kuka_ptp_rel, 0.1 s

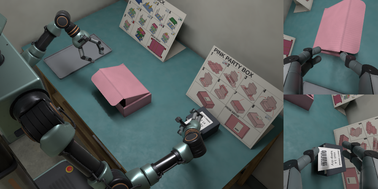R joints 14 42 79 90 -64 -26, 606 -372 156, 58 61 -55, 74 -11 66, 51, tips 0 -35 145, 12 33 147, -12 33 147. L joints 11 17 119 50 -100 24, 497 167 202, 31 -53 -79, -95 -12 -30, 42, tips 0 30 145, 12 -29 147, -12 -29 146. Torso joints 755. Base. Camera -5 -785 1231, 40 47 -79, 77 -64 0

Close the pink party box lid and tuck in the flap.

R: PTP_REL {A1 0.59, A2 -1.87, A3 3.47, A4 -5.40, A5 -2.43, A6 11.29}
R: GRIP(69.6)
L: PTP_REL {A1 -4.36, A2 2.20, A3 2.63, A4 1.43, A5 5.80, A6 -2.83}
L: GRIP(37.2)
L: SET_thumb({thumb_x 0.0, thumb_y 2.3, thumb_z 0.4})
L: SET_index({index_x 0.0, index_y -1.0, index_z 0.4})
L: SET_middle({middle_x 0.0, middle_y -0.9, middle_z 0.5})
